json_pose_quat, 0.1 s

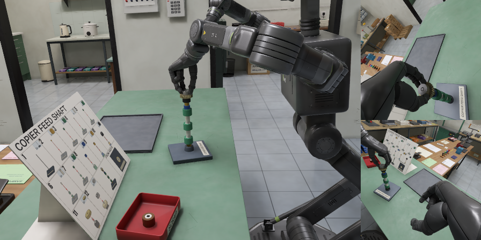R 377 -193 337, -17 39 -91, 92 40 0, 26, tips 15 18 124, 15 75 125, 6 44 74, -10 40 66, -21 39 59. L 451 129 242, 0 1 -100, -76 65 0, 20, tips 16 -29 124, 23 -65 125, 6 -64 125, -10 -43 56, -22 -42 51. Base. Camera 364 1199 540, 10 -93 -35, -99 -8 -6
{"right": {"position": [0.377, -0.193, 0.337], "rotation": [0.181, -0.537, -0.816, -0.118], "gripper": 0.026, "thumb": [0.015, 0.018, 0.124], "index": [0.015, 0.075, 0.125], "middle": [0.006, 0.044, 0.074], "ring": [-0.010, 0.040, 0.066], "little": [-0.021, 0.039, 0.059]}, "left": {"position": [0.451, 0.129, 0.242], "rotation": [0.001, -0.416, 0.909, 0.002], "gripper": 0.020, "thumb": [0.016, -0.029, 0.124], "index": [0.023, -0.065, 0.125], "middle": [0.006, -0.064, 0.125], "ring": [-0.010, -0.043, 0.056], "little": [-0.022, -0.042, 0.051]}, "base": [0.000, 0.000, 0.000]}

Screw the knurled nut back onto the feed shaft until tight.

{"right": {"position": [0.377, -0.194, 0.337], "rotation": [0.181, -0.536, -0.816, -0.118], "thumb": [0.016, 0.018, 0.124], "ring": [-0.010, 0.040, 0.065], "little": [-0.021, 0.040, 0.059]}, "left": {"position": [0.450, 0.129, 0.242], "rotation": [0.001, -0.416, 0.909, 0.004], "gripper": 0.025, "thumb": [0.016, -0.027, 0.124], "index": [0.024, -0.068, 0.125], "middle": [0.006, -0.067, 0.125], "ring": [-0.011, -0.044, 0.056]}}
